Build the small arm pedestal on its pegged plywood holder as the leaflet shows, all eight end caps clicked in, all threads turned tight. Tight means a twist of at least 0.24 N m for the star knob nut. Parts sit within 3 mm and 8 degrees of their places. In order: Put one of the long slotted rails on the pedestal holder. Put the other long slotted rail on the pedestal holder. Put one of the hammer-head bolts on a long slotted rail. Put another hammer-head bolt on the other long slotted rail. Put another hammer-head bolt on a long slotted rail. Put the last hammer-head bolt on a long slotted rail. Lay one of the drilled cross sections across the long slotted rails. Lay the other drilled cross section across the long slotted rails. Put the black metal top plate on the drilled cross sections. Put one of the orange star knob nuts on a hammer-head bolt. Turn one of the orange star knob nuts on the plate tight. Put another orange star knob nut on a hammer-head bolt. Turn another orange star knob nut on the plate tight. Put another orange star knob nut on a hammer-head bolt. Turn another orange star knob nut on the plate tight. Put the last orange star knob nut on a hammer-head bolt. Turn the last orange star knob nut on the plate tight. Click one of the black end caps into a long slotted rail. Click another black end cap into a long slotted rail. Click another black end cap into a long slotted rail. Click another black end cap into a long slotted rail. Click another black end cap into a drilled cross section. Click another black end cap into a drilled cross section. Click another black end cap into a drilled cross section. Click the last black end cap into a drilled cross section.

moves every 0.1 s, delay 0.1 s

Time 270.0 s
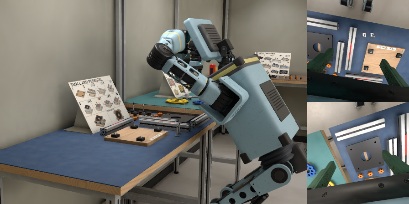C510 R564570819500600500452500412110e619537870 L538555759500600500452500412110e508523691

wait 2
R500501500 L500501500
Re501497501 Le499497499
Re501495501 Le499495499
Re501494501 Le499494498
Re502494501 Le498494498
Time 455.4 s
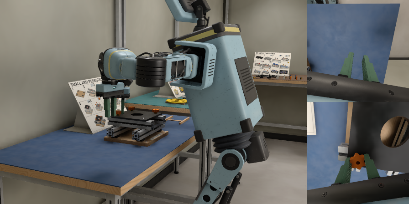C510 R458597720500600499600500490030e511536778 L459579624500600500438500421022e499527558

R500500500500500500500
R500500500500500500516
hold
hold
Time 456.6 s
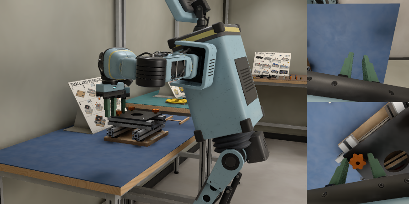C510 R459597720500600499561500579046e511535778 L459579624500600500438500421022e499527558

R500500500500443500500
R500500500500443500500
R500500500500443500500
R500500500500442500500
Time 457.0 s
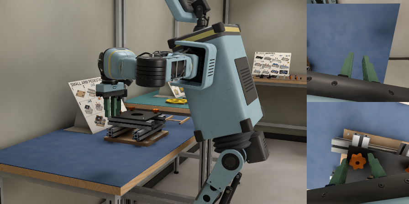C510 R459597720500600500479500598046e510534778 L459579624500600500438500421022e499527558

R500500500500443500500
R500500500500443500500
R500500500500442500500
R500499500500443500500
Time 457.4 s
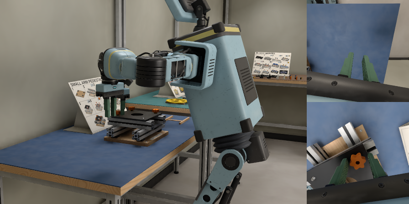C510 R459597720499600499411500546046e510534778 L459579624500600500438500421022e499527558

R500500500500443500500
R500500500500443500500
R500500500500443499500
R500500500500443499500
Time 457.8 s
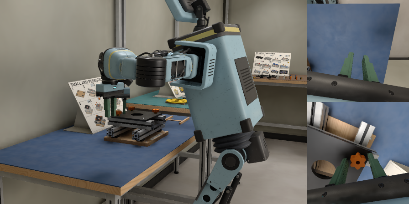C510 R459597720500600499407499462046e510533778 L459579624500600500438500421022e499527558

R500500500500443500500
R500500500500443500500
R500500500500443500500
R500500500500443500500
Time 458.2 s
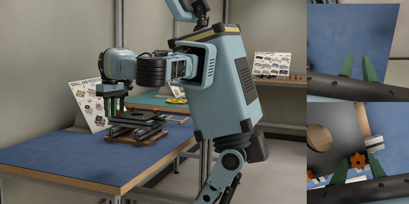C510 R459597720500600499480499402046e510533778 L459579624500600500438500421022e499527558

R500500500500443500500
R500500500500446500460
R500500500500466500460
R500500500500488500462
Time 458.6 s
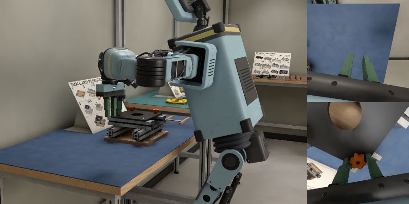C510 R459597720500600499541499409030e510533778 L459579624500600500438500421022e499527558

hold
R500500500500505500500
R500500500500525500500
R500500500500546500500
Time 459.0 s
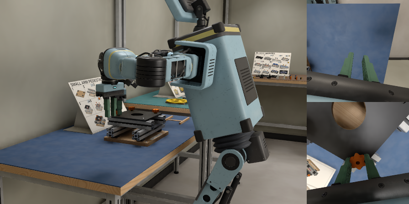C510 R459597720500600499526499403030e510533778 L459579624500600500438500421022e499527558

R500500500500555500500
R499500500500556500500e499498500
R499500500500557500500
R500500500500558500500
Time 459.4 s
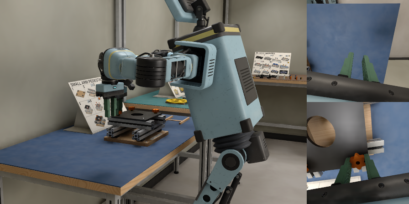C510 R459597720500600499436499423030e510533778 L459579624500600500438500421022e499528558

R500500501500557500500
R500500501500557500500
R500500500500558500500
R500500500501558501500
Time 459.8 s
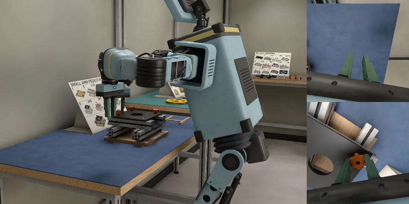C510 R459597720500600498401500490030e510533778 L459578624500600500438500421022e499528558

R500500500501557500500
R499500501500557500500
R500500501500557501500
R500500501501558501500
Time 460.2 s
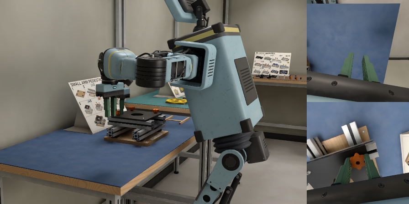C510 R459597720500600499428501569030e510534778 L459579624500600500438500421022e499528558

R500500501501558500500
R500500501501557500500
R500500501501557500500
R500500501501558500500
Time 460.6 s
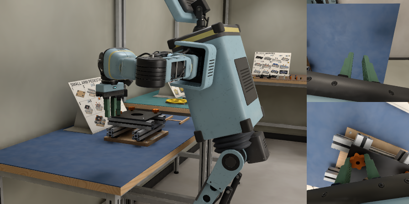C510 R458597720500600499506501600030e510535778 L459579624500600500438500421022e499528558

R500500501501558500500e500498499
R500500501501557500500
R500500501501557500500
R500500501501557500500
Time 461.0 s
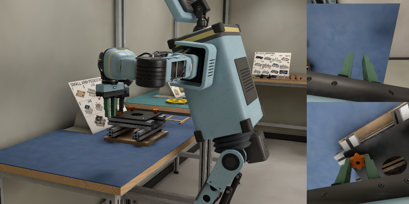C510 R458597720500600499587500550030e510535778 L459579624500600500438500421022e499528558

R500501501500557500500
R500501500500553500500
R500500500501533500500
R500500500501512500500
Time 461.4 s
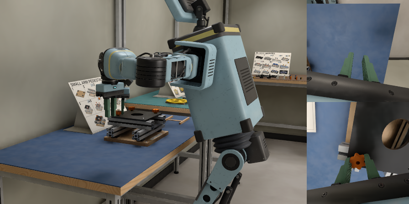C510 R458598720500600500600500490030e511536778 L459579624500600500438500421022e499528558

hold
R500500501500500500500
R500500501500500500516
hold
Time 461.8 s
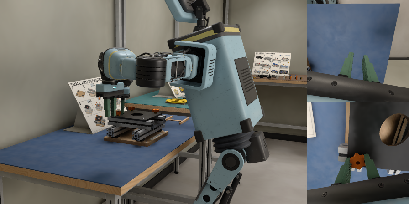C510 R458598720500600499599500489038e511536778 L459579624500600500438500421022e499528558

hold
hold
R500500499500495500500
R500500499500475500500
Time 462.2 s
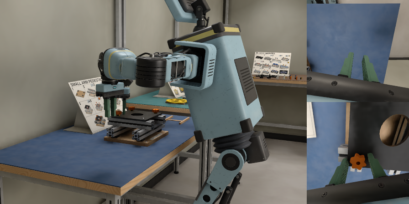C510 R458598720500600500600500498046e511536778 L459579624500600500438500421022e499528558

R500500500500454500500
R500500500500445500500
R500500500500443500500
R500500500500443500500
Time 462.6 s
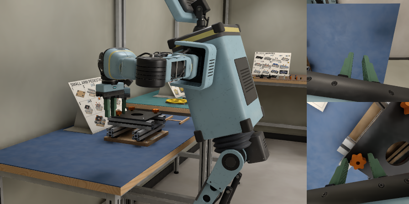C510 R459598720500600500569500572046e510536778 L459579624500600500438500421022e499528558

R500500500500443500500
R500500500500443500500
R500500500500442500500
R500500500500443500500
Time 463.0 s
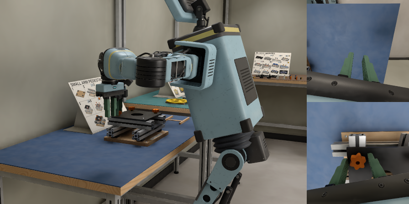C510 R459598720500600500500500600046e510535778 L459579624500600500438500421022e499528558

R500500500500443500500
R500500500500443500500
R500500500500443500500
R500500500500443500500
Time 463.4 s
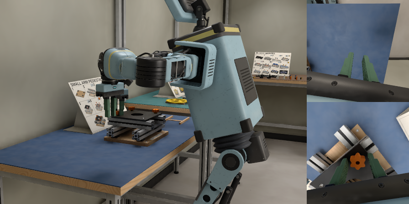C510 R459598720499600499423500564046e510534778 L459579624500600500438500421022e499528558

R500500500500443500500
R500500500500443500500
R500500500500443499500
R500500500500443499500
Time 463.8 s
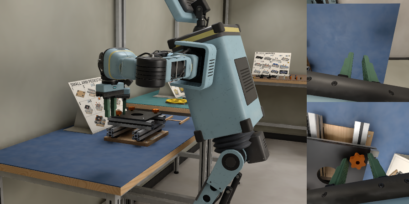C510 R459598720500600499401500483046e510534778 L459579624500600500438500421022e499528558

R500500500500443500500
R500500500500442500500
R500500500500443500500
R500500500500443500500
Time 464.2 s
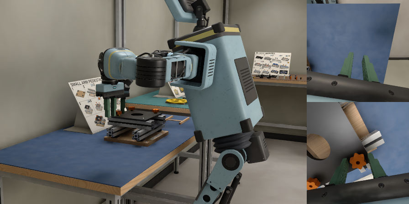C510 R459598720500600499450499414046e510533778 L459579624500600500438500421022e499528558

R500500500500443500500
R500500500500443500500
R500500500500447500460
R500500500500467500460
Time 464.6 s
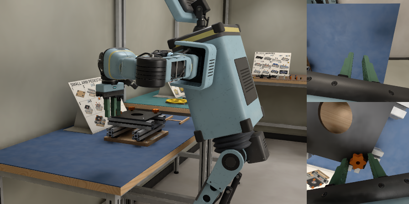C510 R459598720500600499531499405042e510533778 L459579624500600500438500421022e499528558

R500500500500488500460
R500500500500498500469
R500500500500504500500
R500500500500525500500
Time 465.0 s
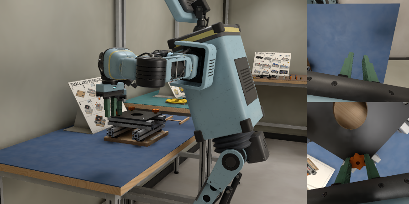C510 R459598720500600499539499408030e510533778 L459579624500600500438500421022e499528558

R500500500500546500500e500497499
R500500500500555500500
R499500500500557500500
R499500500500558500500
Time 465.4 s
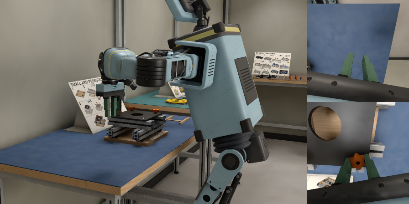C510 R459598720500600499464499407030e510533777 L459579624500600500438500421022e499527558

R500500500500557500500
R500500500500557501500
R500500501500557501500
R499500501500558500500
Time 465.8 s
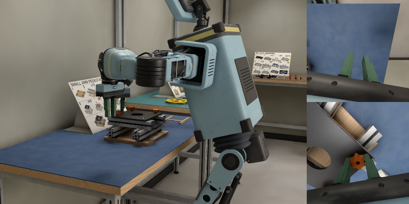C510 R459598720500600499402500478030e510533778 L459579624500600500438500421022e499527558

R499500501500558500500
R500500500501557501500
R500500500501557501500
R500500501500558500500
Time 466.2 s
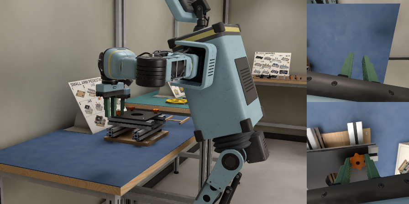C510 R459598720500600499415500552030e510534778 L459579624500600500438500421022e499527558

R500500501500557500500
R500500501501557500500
R500500501501557500500
R500500501501557500500e499498499
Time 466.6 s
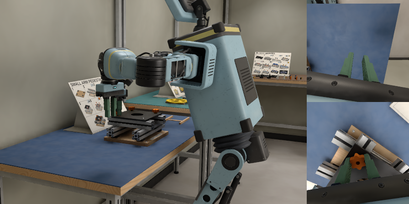C510 R458598720500600499485501599030e511535778 L459579624500600500438500421022e499527558

R500500501501558500500
R500500501501558500500
R500500501501558500500
R500500501501557500500
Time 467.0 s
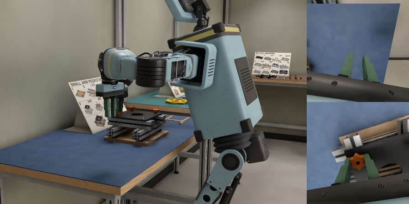C510 R458598720500600499566501575030e511535778 L459579624500600500438500421022e499527558

R500500500501557500500
R500500500501557500500
R500500501501553500500
R500500501500533500500
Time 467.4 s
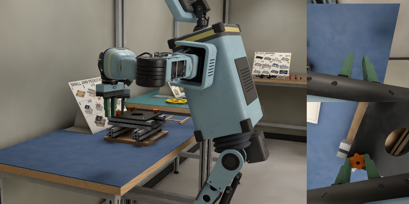C510 R458598720500600499600500500030e511537777 L459579624500600500438500421022e499527558

hold
hold
R500500500501500500500
hold
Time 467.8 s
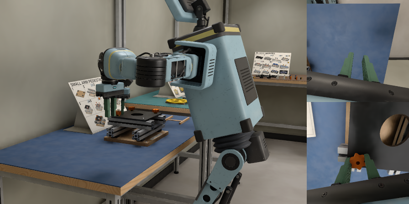C510 R458598720500600499600500490030e511537778 L459579624500600500438500421022e499527558

R500500500501500500516
hold
R500500500500500500500
hold
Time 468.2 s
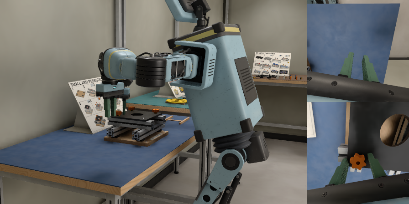C510 R458598720500600500599500490046e511537777 L459579624500600500438500421022e499527558

R500500500500496500500
R500500500500476500500
R500500500500454500500
R500500500500445500500
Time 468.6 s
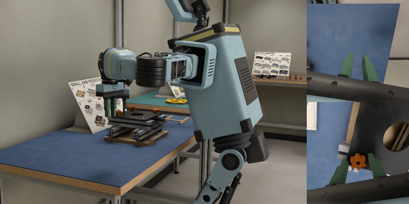C510 R458598720500600500597500526046e511536777 L459579624500600500438500421022e499527558

R500500500500443499500
R500500500500443499500
R500500500500443500500
R500500500500443500500
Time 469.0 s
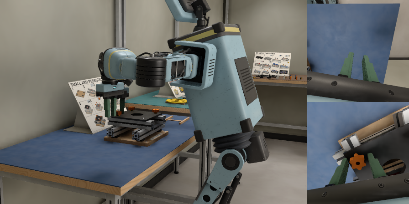C510 R458598720500600500543500590046e510535777 L459579624500600500438500421022e499527558

R500500500500443500500
R500500500500443500500
R500500500500443500500
R500499500499443500500
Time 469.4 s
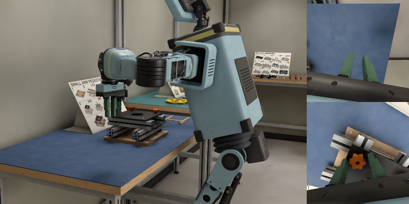C510 R459598720499600500448500586046e510535777 L459579624500600500438500421022e499527558

R500499500499442500500
R500500500500443500500
R500501500500443500500
R500500499500443500500
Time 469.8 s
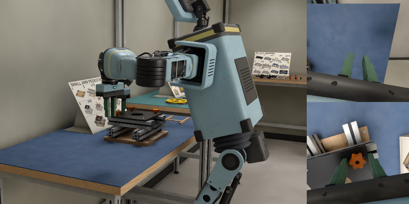C510 R459598720499600499404500526046e511534778 L459579624500600500438500421022e499527558

R500500500500443500500
R500500500500443500500
R500500500500443500500
R500500500500443500500
